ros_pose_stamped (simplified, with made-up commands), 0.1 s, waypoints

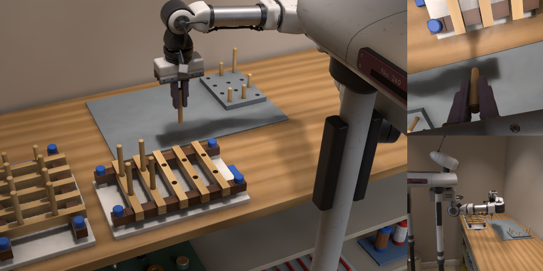R 645 243 138, 0 0 -100, 1 100 0, 11. Base. Camera -469 652 855, 76 -32 -57, -39 -92 0
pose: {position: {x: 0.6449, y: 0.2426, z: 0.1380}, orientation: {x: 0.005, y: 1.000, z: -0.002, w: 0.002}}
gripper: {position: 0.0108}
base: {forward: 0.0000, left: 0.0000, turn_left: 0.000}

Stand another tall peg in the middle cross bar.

pose: {position: {x: 0.5781, y: 0.2896, z: 0.1433}, orientation: {x: 0.007, y: 1.000, z: 0.000, w: 0.000}}
gripper: {position: 0.0000}
base: {forward: 0.0000, left: 0.0004, turn_left: 0.000}
